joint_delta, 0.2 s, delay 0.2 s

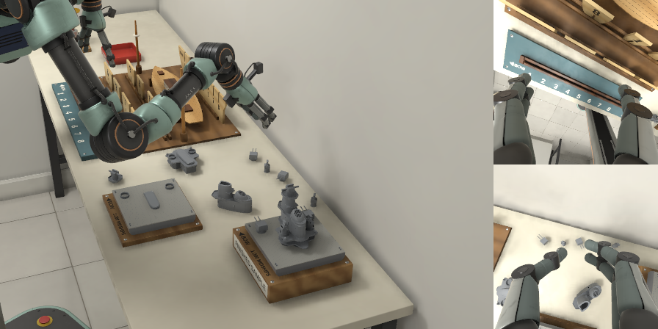R joints 4 31 107 20 -76 104, 558 -396 198, 56 -12 -82, -12 -99 7, 26, tips 0 -22 145, 12 21 147, -12 21 147. L joints 24 3 91 3 -115 90, 530 257 181, 0 0 -100, 0 -100 0, 126, tips 0 75 145, 12 -74 147, -12 -74 147. Torso joints 837. Base. Camera -644 -1495 1041, 62 59 -52, 69 -72 1

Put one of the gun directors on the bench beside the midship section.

R547487347375549552499t500500500i500500500m500500500 B500500500
